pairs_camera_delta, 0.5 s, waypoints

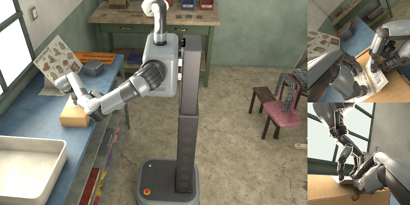R -424 -12 1754, -83 41 38, -44 -90 1, 0, tips 16 41 123, 24 51 124, 6 44 66, -13 42 59. L -480 -13 1759, 1 80 61, -2 61 -80, 35, tips 17 -21 124, 26 -72 124, 6 -71 124, -15 -73 121. Base. Camera 1981, -2 -79 -61

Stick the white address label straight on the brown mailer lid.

R: position x=-2 y=-4 z=+1 rotation rx=-0.1 ry=+0.0 rz=-0.1 thumb thumb_x=+0 thumb_y=-3 thumb_z=+0 index index_x=+0 index_y=+3 index_z=+0 middle middle_x=+0 middle_y=+0 middle_z=+0 ring ring_x=+0 ring_y=-1 ring_z=+1 | L: position x=+1 y=+11 z=+7 rotation rx=-0.3 ry=+0.3 rz=-0.3 grip=+1 thumb thumb_x=+0 thumb_y=-2 thumb_z=+0 index index_x=+0 index_y=-1 index_z=+1 middle middle_x=+0 middle_y=-5 middle_z=+2 ring ring_x=+0 ring_y=+0 ring_z=+0 | base forward=+0 left=+0 turn_left=+0.0
